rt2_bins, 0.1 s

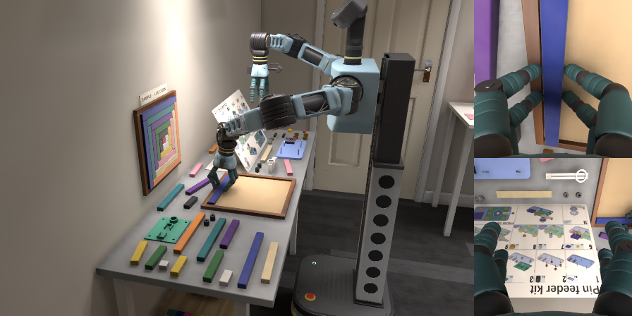R 409 -43 306, 0 0 -100, 0 100 0, 112, tips 19 -66 131, 19 66 131, -19 66 131, -19 -66 131. L 491 255 28, 14 0 -99, -99 0 -14, 24, tips 19 20 131, 19 -20 131, -19 -21 131, -19 20 131. Base. Camera 93 1489 675, 24 -89 -38, -97 -26 -1

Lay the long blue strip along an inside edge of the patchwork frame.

0 128 128 128 128 128 128 0 128 128 128 128 128 128 128 128 128 128 128 128 130 128 128 128 128 128 194 128 128 128 128 128 128 128 128 128 128 128 128 128 128 128
